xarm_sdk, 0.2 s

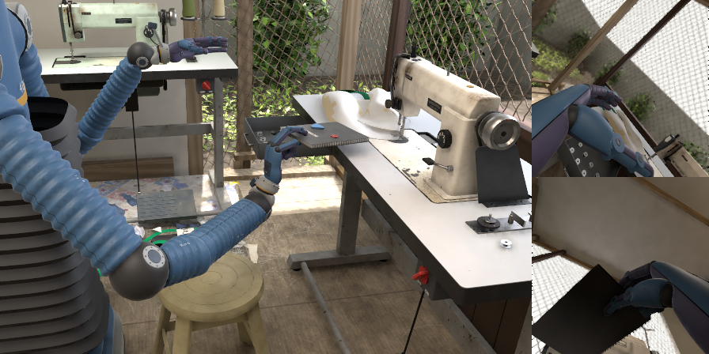R 824 -34 816, 87 29 40, -38 -12 92, 12, tips 15 27 145, 23 54 142, 6 54 141, -9 35 58. L 630 340 988, 83 -55 6, -55 -83 -3, 116, tips 15 27 139, 23 -111 142, 6 -111 142, -11 -111 137. Camera 416 -1347 1345, 20 88 -43, 98 -21 3
right.set_servo_cartesian([823.6, -34.1, 816.0, 66.4, 0.3, 108.5])
right.set_gripper_position(91)
right.move_thumb(15.5, 26.8, 144.6)
right.move_index(23.0, 54.0, 141.6)
right.move_middle(6.4, 54.3, 141.2)
right.move_ring(-8.6, 35.4, 58.1)
left.set_servo_cartesian([630.2, 339.7, 988.3, -24.5, -85.9, 170.9])
left.set_gripper_position(850)
left.move_thumb(15.1, 26.8, 138.8)
left.move_index(23.1, -110.9, 142.2)
left.move_middle(6.0, -110.8, 142.1)
left.move_ring(-10.6, -111.5, 137.5)

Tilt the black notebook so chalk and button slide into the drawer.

right.set_servo_cartesian([802.1, 11.8, 816.5, 65.9, 0.4, 105.9])
right.set_gripper_position(0)
right.move_thumb(17.9, 51.0, 142.7)
right.move_index(21.1, 44.2, 137.9)
right.move_middle(5.9, 45.4, 136.3)
right.move_ring(-8.6, 35.4, 58.0)
left.set_servo_cartesian([630.1, 340.0, 988.2, -25.2, -85.9, 171.5])
